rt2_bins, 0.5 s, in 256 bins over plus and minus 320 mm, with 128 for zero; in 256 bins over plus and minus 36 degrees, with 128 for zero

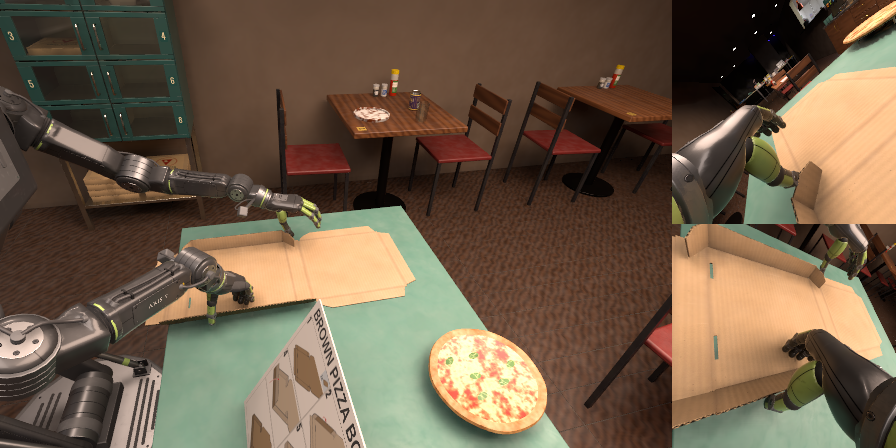R 504 -120 23, -11 -9 -99, 61 78 -14, 77, tips 15 0 125, 21 93 125, 4 91 125, -12 94 122, -28 95 107. L 737 125 59, 46 -12 -88, -85 23 -47, 76, tips 14 -2 125, 21 -93 126, 4 -93 125, -12 -94 122, -28 -95 107. Base. Camera 598 -790 742, 21 79 -58, 97 -22 4

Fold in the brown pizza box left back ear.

0 128 128 128 128 128 128 18 128 128 128 128 128 128 128 128 128 128 128 128 128 128 128 111 124 130 128 128 128 48 129 128 128 128 128 128 128 128 128 128 128 128 128 128 128 128 128 128
